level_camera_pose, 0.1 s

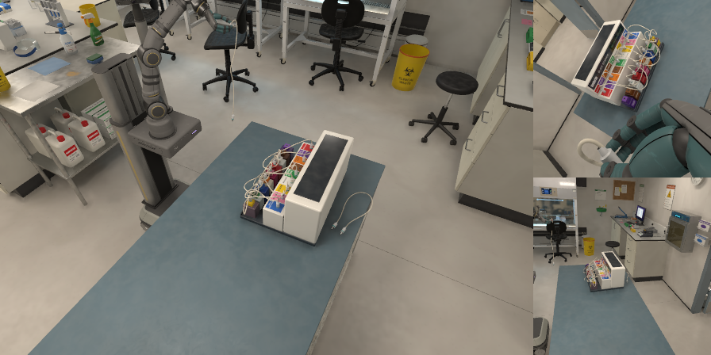R -169 570 1493, 93 29 22, -1 62 -79, 9, tips 13 28 104, 20 49 105, 6 49 105. Base. Camera 1977, -1 72 69, 100 1 0
R458643623593529522499562421009t500500500i500500500m500500500 B500500500

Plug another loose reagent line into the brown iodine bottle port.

R458643623593529522499562421000t502515495i499493497m499493497 B471469500
